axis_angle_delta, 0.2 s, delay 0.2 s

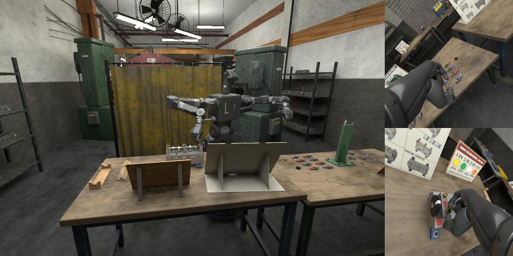R 284 -511 141, 1 0 -100, 57 -82 1, 6, tips 17 32 106, 21 62 107, 7 45 66, -10 41 58, -22 41 53. L 412 360 204, 5 -5 -100, -77 63 -7, 12, tips 17 -28 107, 18 -66 108, 6 -43 74, -10 -40 66, -22 -39 60. Base. Camera 1312 -1234 590, -81 53 -26, 55 84 -1

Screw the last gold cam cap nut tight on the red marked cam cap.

right position: 0.0 0.0 0.0; gripper: 0.0; thumb: -0.7 0.6 -0.1; index: 0.7 -0.7 -0.1; middle: 0.0 0.0 0.3; ring: 0.0 0.0 0.2; little: 0.1 0.0 0.2
left position: 0.0 0.0 0.0; gripper: 1.2; thumb: 0.0 0.0 0.0; index: 0.0 0.0 0.0; middle: 0.0 -0.1 -0.1; little: 0.0 0.0 0.0
base: 0.0 0.0 0.0
